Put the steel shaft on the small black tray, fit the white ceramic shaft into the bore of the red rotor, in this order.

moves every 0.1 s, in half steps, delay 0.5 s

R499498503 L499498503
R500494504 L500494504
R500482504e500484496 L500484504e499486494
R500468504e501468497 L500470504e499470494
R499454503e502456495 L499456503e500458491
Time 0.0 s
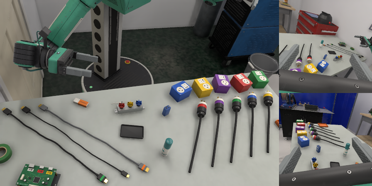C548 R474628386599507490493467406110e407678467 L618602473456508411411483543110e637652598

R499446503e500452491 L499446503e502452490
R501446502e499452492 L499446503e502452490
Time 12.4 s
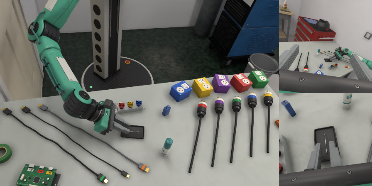C548 R506681361581558495493500400017e416641446 L618572473456508411411483543110e638622598

R459510593501482497500
R467522577501484497500
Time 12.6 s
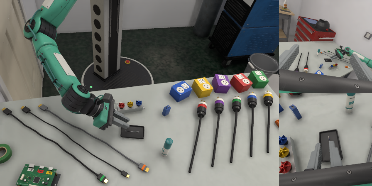C548 R505674364581558497497500400017e412638446 L618572473456508411411483543110e638622598

R477538552502486499500
R488552532500488500500
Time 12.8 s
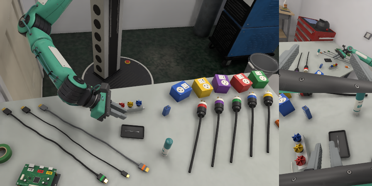C548 R501669371581558502502500400017e406635450 L618572473456508411411483543110e638622598

R493550519500492500500
R495538513
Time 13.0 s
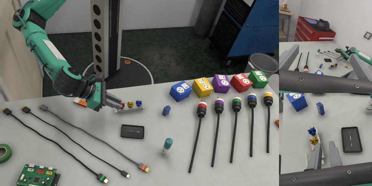C548 R496668381581558507509500400017e400634456 L618572473456508411411483543110e638622598

R496524511500496500500
R497516508
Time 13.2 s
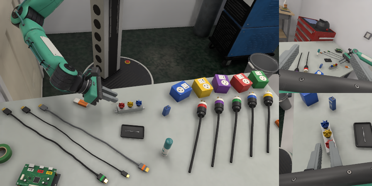C548 R493670389581557512515500401017e397635462 L618572473456508411411483543110e637622598

hold
hold
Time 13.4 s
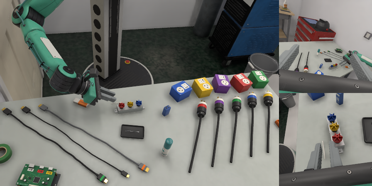C548 R491676393581557515519500402017e398637464 L618572473456508411411483543110e638622598

hold
hold
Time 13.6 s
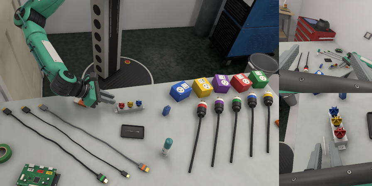C548 R491680394580557517520500402017e398638465 L618572473456508411411483543110e638622598

hold
R501498502
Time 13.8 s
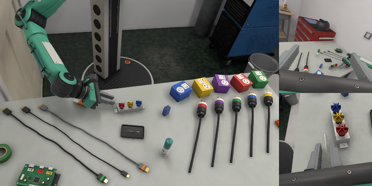C548 R490682394580557518522500402017e399639465 L618572473456508411411483543110e638622598

hold
hold
hold
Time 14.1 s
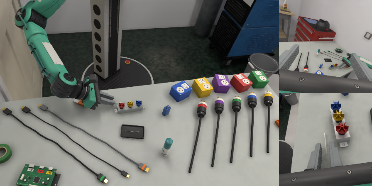C548 R490683394580557518522500402017e399639465 L618572473456508411411483543110e638622598

R500502504
R500506504
R501508506500502500500
R502508505
R501506506500502500500
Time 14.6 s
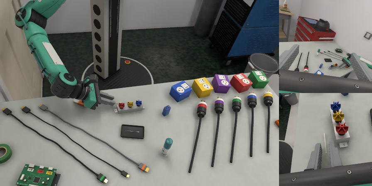C548 R490683394580557518522500402017e399639465 L618572473456508411411483543110e638622598

R500504504
R499504503
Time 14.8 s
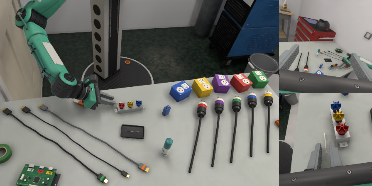C548 R490683394580557518522500402017e399639465 L618572473456508411411483543110e638622598

R501504502
R499498503
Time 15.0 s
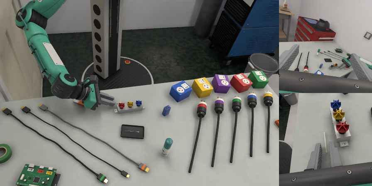C548 R491684395580557517521500402017e399639465 L618572473456508411411483543110e638622598

hold
R501498502
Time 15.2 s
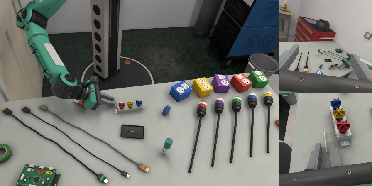C548 R491685395580557517520500402017e399640466 L618572473456508411411483543110e638622598

hold
hold
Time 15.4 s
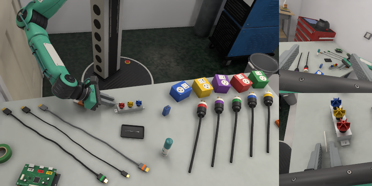C548 R491685395581557517520500402016e399640466 L618572473456508411411483543110e638622598

hold
R499498503500500500484
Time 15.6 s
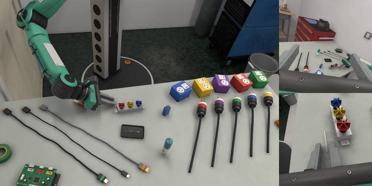C548 R491685395581557517520500402017e399640466 L618572473456508411411483543110e638622598

hold
hold
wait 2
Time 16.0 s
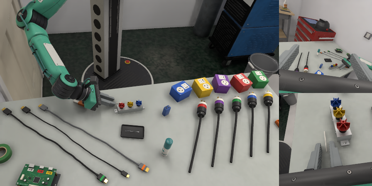C548 R491685395580557517520500402017e399640466 L618572473456508411411483543110e638622598

R502498504
hold
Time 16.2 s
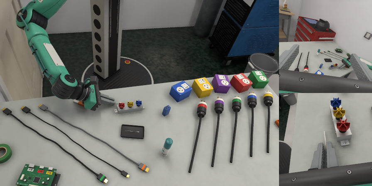C548 R491685395580557517520500402003e399640466 L618572473456508411411483543110e638622598

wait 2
R499488503
R499476503498500501500
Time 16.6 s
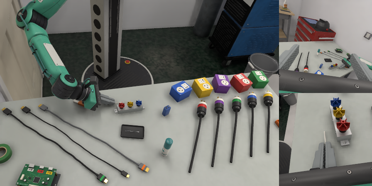C548 R491685395580557517520500402002e399640466 L618572473456508411411483543110e638622598

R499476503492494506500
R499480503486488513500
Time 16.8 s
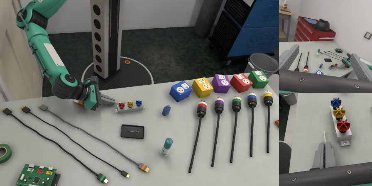C548 R491685395580557517520500402002e399640466 L618572473456508411411483543110e638622598

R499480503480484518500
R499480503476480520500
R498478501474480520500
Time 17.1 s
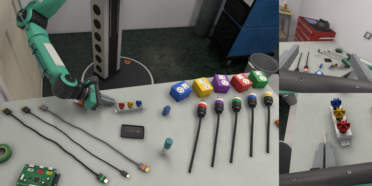C548 R491685395580557517520500402002e399640466 L618572473456508411411483543110e638622598

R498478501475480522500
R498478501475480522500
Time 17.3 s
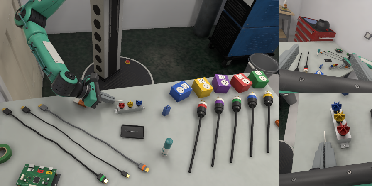C548 R491682395579559517522498402003e398638465 L618572473456508411411483543110e638622598

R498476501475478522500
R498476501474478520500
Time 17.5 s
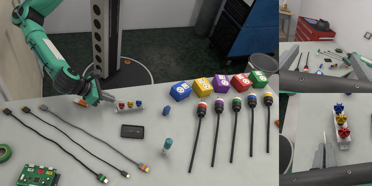C548 R491680395574565517528493404003e397635463 L618572473456508411411483543110e638622598

R497476499474480520500
R497478499475480522500
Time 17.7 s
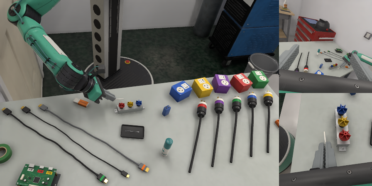C548 R491678395568572516536486408002e395631460 L618572473456508411411483543110e638622598

R499478498475480522500
R502480499475480522500
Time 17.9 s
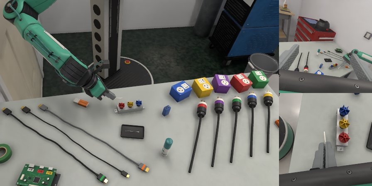C548 R490676395560579513544481412002e394627456 L618572473456508411411483543110e638622598

R504482498474480520500
R507484497474480520500
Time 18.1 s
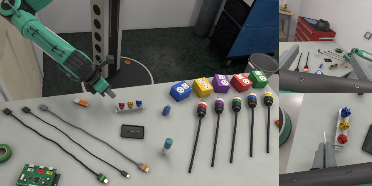C548 R490674394553584510553477418002e393622453 L618572473456508411411483543110e638622598

R510486498477480521500e514450454
R509486496475480522500e517442451
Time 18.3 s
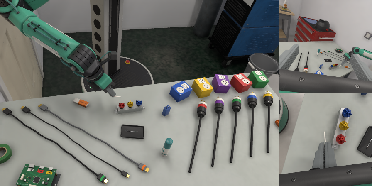C548 R490671394545589506560474425002e393618450 L618572473456508411411483543110e638622598

R511484495474480520500
R509484496474480520500
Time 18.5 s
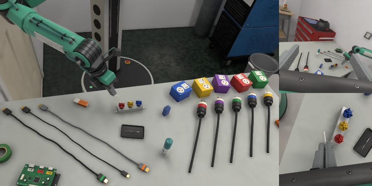C548 R490669393538593500568473432002e393614447 L618572473456508411411483543110e638622598

R509484496474478520500
R510484498475478522500
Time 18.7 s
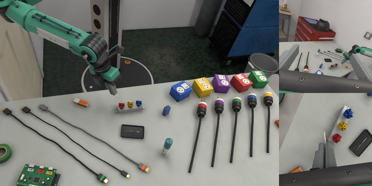C548 R491668393531595494575472440002e394610444 L618572473456508411411483543110e638622598

R509484496475480522500
R507480492474480520500
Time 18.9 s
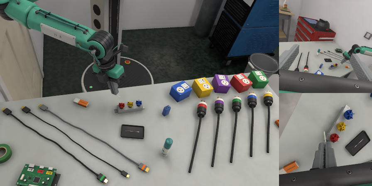C548 R492667392524596487581473448002e395604439 L618572473456508411411483543110e638622598

R508482494476480520500
R510488498476480520500
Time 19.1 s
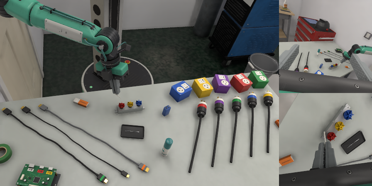C548 R494665391517596479587475457002e397599435 L618572473456508411411483543110e638622598

R512494497474480520500
R510502498478484519500
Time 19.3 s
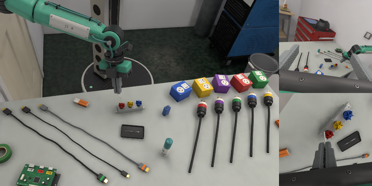C548 R495664390512595472592479467002e401591429 L618572473456508411411483543110e638622598

R506506499484488514500
R504506500489492509500
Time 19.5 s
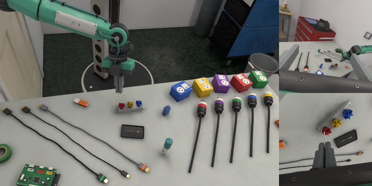C548 R496662389507593463595483475002e403590427 L619572473456508411411483543110e638622598

R503504501492494506500
R501502502
